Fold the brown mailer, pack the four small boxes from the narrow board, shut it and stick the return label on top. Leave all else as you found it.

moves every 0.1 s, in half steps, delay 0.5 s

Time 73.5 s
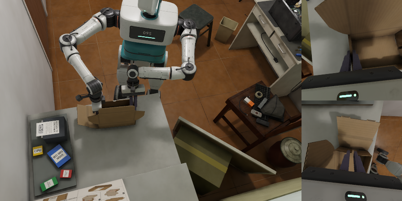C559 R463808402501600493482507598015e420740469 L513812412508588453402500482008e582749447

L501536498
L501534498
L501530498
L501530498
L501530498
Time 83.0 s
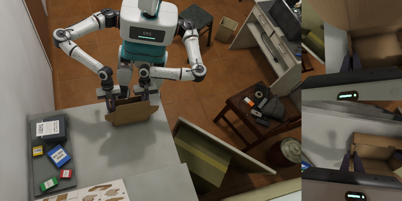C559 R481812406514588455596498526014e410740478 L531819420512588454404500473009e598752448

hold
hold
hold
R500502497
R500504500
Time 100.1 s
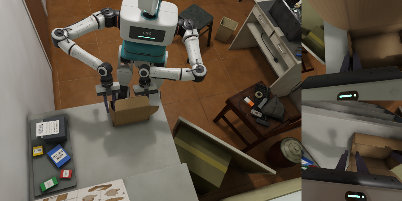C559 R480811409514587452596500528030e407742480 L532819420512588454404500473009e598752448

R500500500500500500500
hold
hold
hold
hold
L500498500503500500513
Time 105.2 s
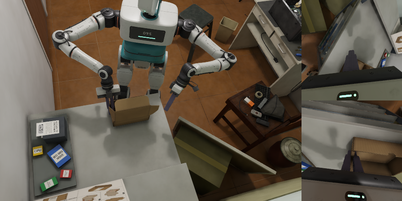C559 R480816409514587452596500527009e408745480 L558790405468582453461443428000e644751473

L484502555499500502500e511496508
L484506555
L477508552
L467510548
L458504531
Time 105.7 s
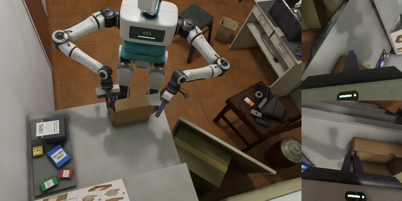C559 R480816409514587452596500527009e408745480 L545793399468582453461443427000e632753463

L450496511
L447492491
L452490477
L463490473
L478494479
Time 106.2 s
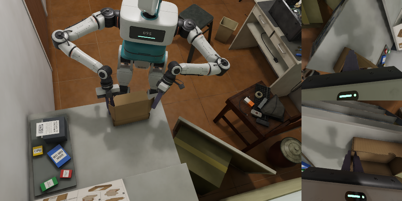C559 R480816409515587452596500529009e407745480 L539795413468582452462442428000e633753464

L507502508
L533508536
L553508543
L562502538
L566496528
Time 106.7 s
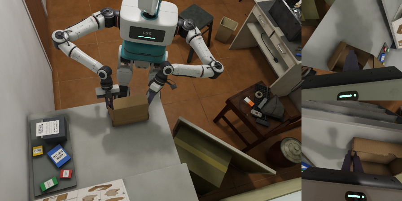C559 R480816409514587452596499526009e407745480 L529793409469582453462443427000e622753457

L563492522
L541496512
hold
L500500500
L500500500
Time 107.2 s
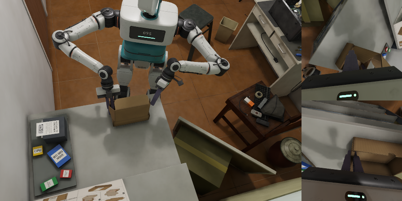C559 R480816409514587452596500527009e408745480 L540794418468582452462442428000e633754464

R504500495 L505494504
R513500472 L519470524
R521500448 L537442544500502497500
R525500439 L548428543499510487500
R525502439 L552426531499520477540
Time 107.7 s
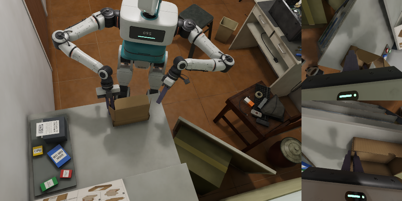C559 R480816409514587452596500527009e408745480 L547793420468582452461443428000e641753470

R525502439e542500466 L552432511498528466540
R524502441e542498469 L551442495496534458540
R522502447 L545458483499538454540
R518502459498500499521 L540474475500538456540
R510502475 L534494468500538456533
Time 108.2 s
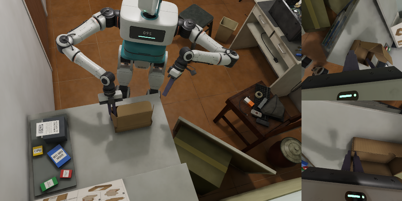C559 R485816398514587453596500527009e414746474 L556780428470583453454445430000e646747475

R503500492 L524508463501536458500
L512510477502522474500
R500492500
R500454500
R499418502499496502500 L500498500500500500500
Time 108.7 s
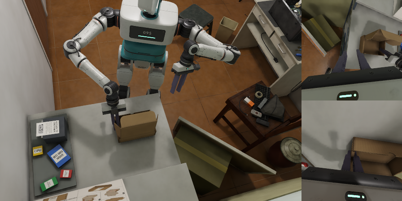C559 R490816384514587452596500527009e425746466 L568768424489590458417469454048e643737473

R496412512500484510500
R497426525499470519500
R498450533497458525500
R496470536497452528500
R496478539496450529500
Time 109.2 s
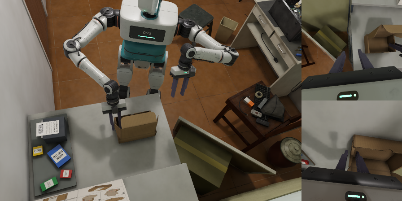C559 R490809383514586452596500528030e425745465 L571770420498591459408483466050e639736469

R496480539496450529500
R496480539498450530500e491472513
R494480538498450530520
R494480538498450530500
R493480540496450529500 L500500500
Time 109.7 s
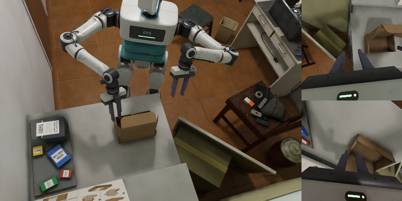C559 R489794391512588454579519559030e422735468 L571769420498591459407483466050e639735469

R495480541496450529500
R494478538498452530500
R501478536499450529500
R506476532499450529500
R514476528499450529500
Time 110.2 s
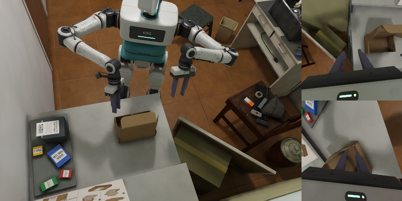C559 R488788402508589456534539586043e419729471 L571769420498591459408483466050e639736469

R525474523502448528500e521470495
R528472523502448528500
R527472520502450528500
R526472522502450528500
R527472520502448528500
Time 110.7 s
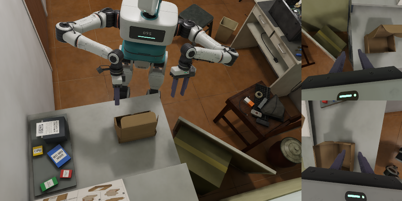C559 R488782412504590457479543588050e418724474 L571770420498591459408483466050e639736469

R527472520500448527500
R525474520501454526500
R516484512501472516500
hold
R500500500
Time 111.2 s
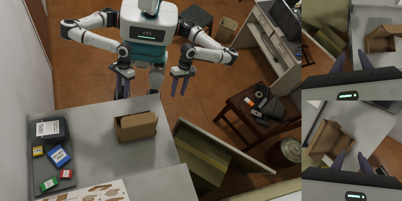C559 R496774418500591459430529565050e425716472 L571770420498591460408483466050e639736469

R500500500500500500500
Le502490504
R500490500e499486502 L500490500e502482504
R500474500e498470503 L500472500e502472501
R500460500e499460502 L500460500e500462500
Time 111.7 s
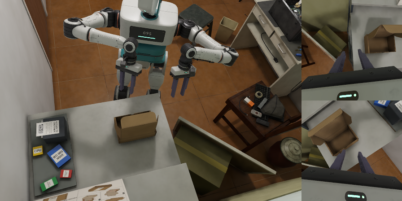C559 R500770421497591459412517543050e430712470 L571770420498591459408483466050e639736469

R500452500e499458502 L500454500e498458499
R500452500e499458502 L500454500e498458499
R500462500e500460500 L500462500e500462500
R500478500e498468499 L500476500e502470501
hold
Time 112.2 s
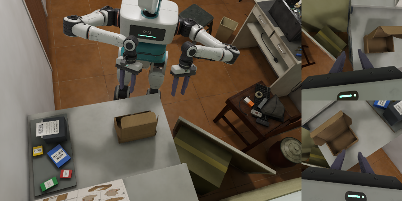C559 R500766421498591459411517543050e430709471 L571765420498591459408483466050e639732469

hold
hold
hold
hold
R500498500 B500500498
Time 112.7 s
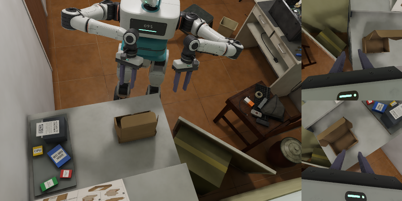C559 R500756421497591459411517543050e430698471 L571756420498591459408483466050e639721469

B500500492
B500500484
B500500475
R497500500 B500500467
L498500499 B500500459
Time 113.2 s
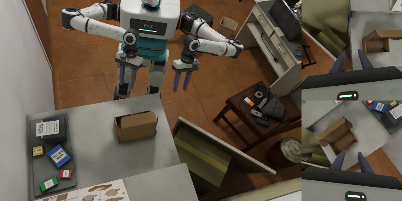C559 R500756421497591459412517543050e430698471 L571756420498591459408483466050e639721469

B500500452
L497500500 B500500445
B500500438
B500500433
R497500500 B500500429
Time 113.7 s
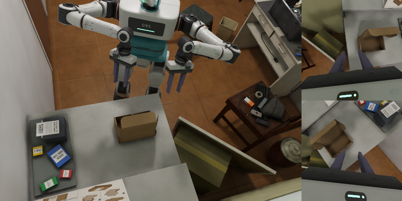C559 R490756424494591460416517551050e425698478 L560756417494591460405483474050e633721461

B500500425
B500500422
B500500420
B500500420
B500500420
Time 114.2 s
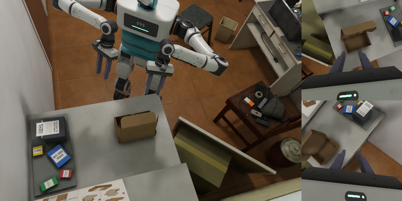C559 R464756436485591462430517569050e414698502 L530756412485591462402483497050e613721439

B500500421
B500500423
B500500426
B500500430
B500500435
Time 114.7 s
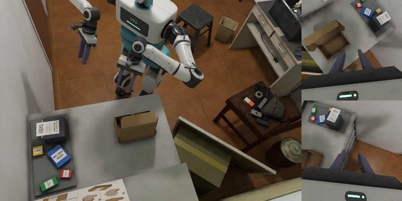C559 R435756459474591468454517587050e407698537 L491756417475591469405483527050e579721418

B500500441
B500500447
R501500498 B500500454
B500500462
L501500498 B500500470
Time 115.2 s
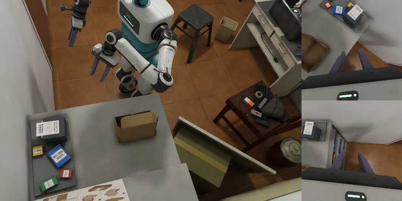C559 R416756489466591477480517596050e411698572 L458756432467591477417483552050e541721408

R501500498 B500500478
B500500487
L501500498 B501500495
B509500499
B523500500
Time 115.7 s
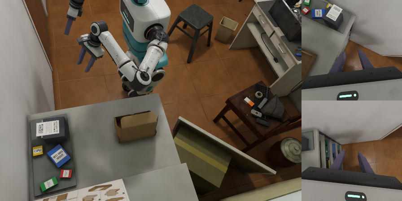C559 R408756509463591483498517599050e419698593 L439756446463591483427483566050e515721408

L496502499500500500500 B538500500
B549500500
R497502498 L497502498 B555500500
B557500500
B554500500
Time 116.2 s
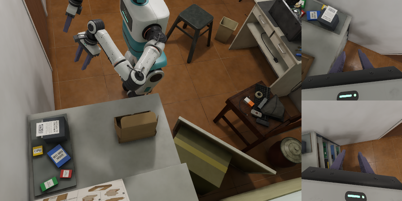C559 R406756512462591485501517599050e421698597 L435755448462591484430483569050e509721408

B546500500
B535500500
B521500500
B507500501
B499500505
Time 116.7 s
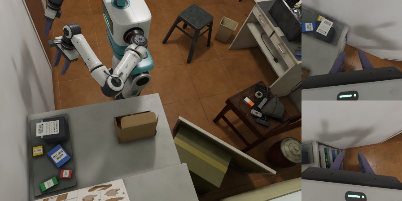C559 R379756501462591485501517599050e396698587 L408756437462591484430483569050e484721398

B498500510
B500500516
B502500523
B502500529
R501500498 L501500498 B502500535
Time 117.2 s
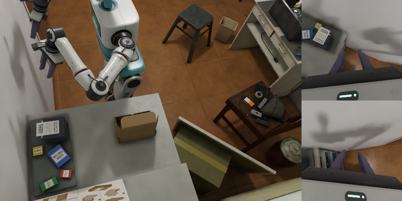C559 R366756496462591485501517599050e381698581 L396756432463591484429483569050e469721391

B502500541
B502500546
B503500551
R501500498 L503500500 B503500556
B503500561
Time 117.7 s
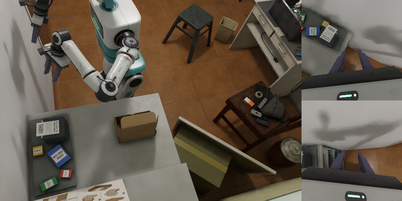C559 R369756486464591482493517598050e377698573 L404756425464591481424483563050e479721391

B502500565
B502500569
B503501572
B504501575
B503500578
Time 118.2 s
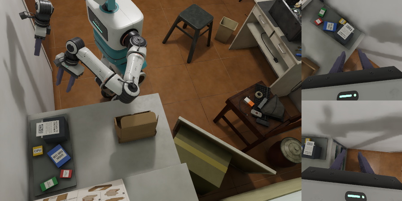C559 R378756463468591475474517595050e369698551 L424756410468591474413483547050e503721391

B503500580
B503500582
B504500583
R501500498500498500500 B504500583
B503500583
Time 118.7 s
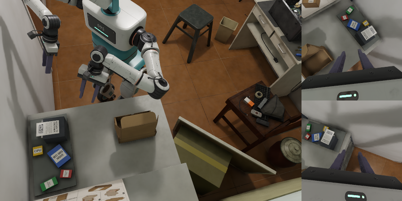C559 R397756435476591467449517584050e365698518 L456756396476591467404483521050e536721400

B503501583
L502500501 B503501583
B504500582
B504500580
B503500577
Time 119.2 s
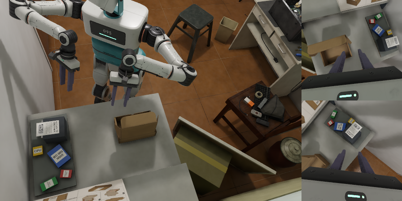C559 R428756411488591461425517563050e371698480 L496756393488591461402483490050e571721421

B503500574
B503500571
B503500568
L498500499 B502500564
B502500560
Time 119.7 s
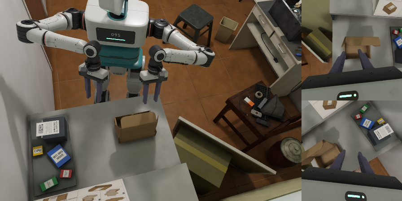C559 R464756397500591459409517537050e389698445 L535756401501591459410483460050e598722452

R497500500 B502501555
B502500550
B502500545
B502500539
L498500499 B502500533
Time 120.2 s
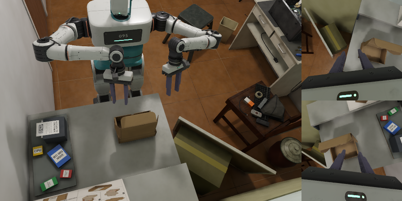C559 R497756396511591461402517512050e412698421 L564756418511591461423483438050e611721483

B501500528
B501500522
B501500515
R498500499501502498500 L498500499 B500500508
hold
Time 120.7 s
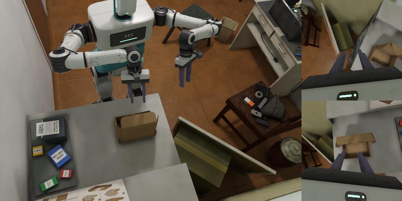C559 R518756399517591463402517494050e431698409 L580756432518591463435483426050e616721507

R497500500500500500500
hold
hold
R461528492504514501500 L488510462504504505505
R425556485509526501500 L477520423506508509500
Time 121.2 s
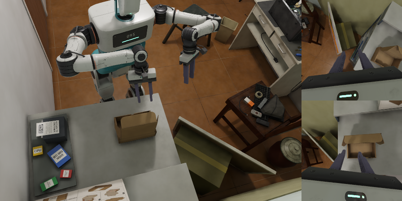C559 R525756401520591465402517489050e439698405 L585756438520591464440483422050e616721516

R409568478510530500500 L471526407507510510500
R410568481510532500500 L472526410507510510500
R412566485510532503500 L472528413506510512500
R412566485510532503518 L469530413505510511500
R411564482510532503500e431532506 L465534415505510511500
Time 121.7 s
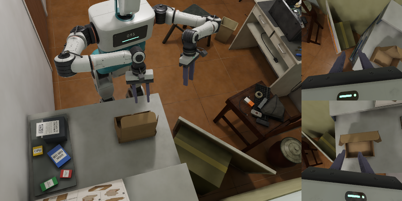C559 R519760400517592465401517496050e437699405 L583757433517592466439482423050e615722513

R410562481510532503500e429532512 L461536417503508510500
R408554477509532501500e427536519 L459540420503508510500
R405544470508532503500e428532524 L457542424504508508500
R403528459506532505500e432522529 L454542424502508507500
R401514452504532505500 L458540429501508508500
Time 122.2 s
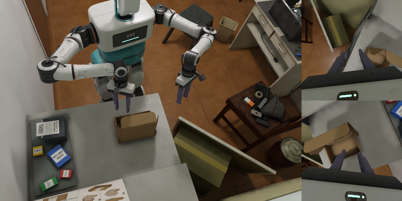C559 R492781395506596471406515530050e414712404 L574766406503596473434481428055e604724488

R402504448504532505500 L475526457
R403502446502532507500
R403498449502532507500 L501500498
R403498449501532506500
R403500446501532506500
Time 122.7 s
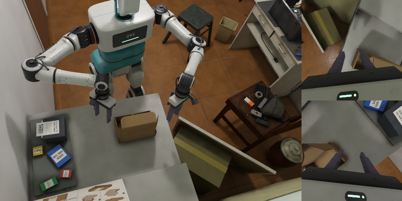C559 R466791386496597478419510558068e394720411 L561777386492597478430479432055e587728471

R403500446502532507500
R405500448502532507500
R405500448500532507500e489500512
R403500446500532507500
R405500448501530506500
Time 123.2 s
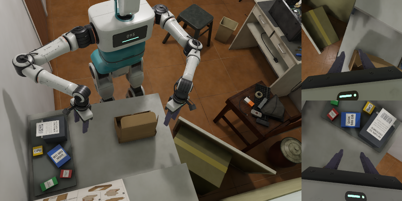C559 R441791374487598483438506578068e384724419 L560778384492597477430478432055e585729470

R406504449501528506500
R406508446500524507500
R406512446497520508500
R412514451497518508500
R446508468
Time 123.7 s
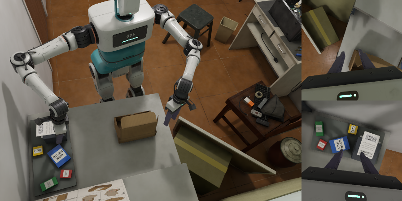C559 R414791359478597491465501594068e380726422 L560778384492597477430478432055e586729471

R484502488498502503500
R501500498497500500500
R503500500
R501500498500496500496
R498504499499478502500
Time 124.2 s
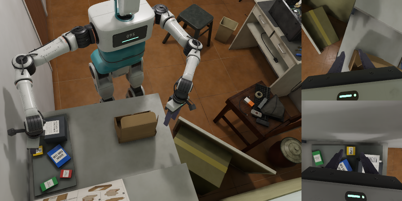C559 R389794347471596497485499599068e382726420 L560778384492597477430478432055e586729471

R497514500497462500500
R494544501498470499500
R492572497500486500500
R494582495e509506494
R497576498e510504490
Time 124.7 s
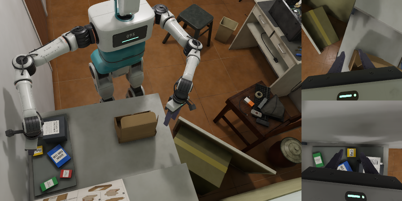C559 R388794346471596495482500598068e382727420 L560778384492597477430478432055e586729470

R500558500
R499542502501500498475
R500522500
hold
R502500501
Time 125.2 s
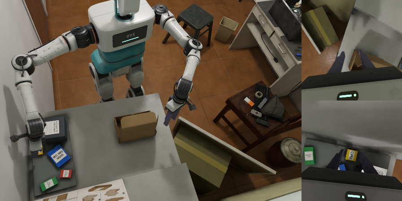C559 R387812346472595489465500594064e380729421 L560778384492597477430478432055e586729470

hold
R500500500
hold
hold
hold
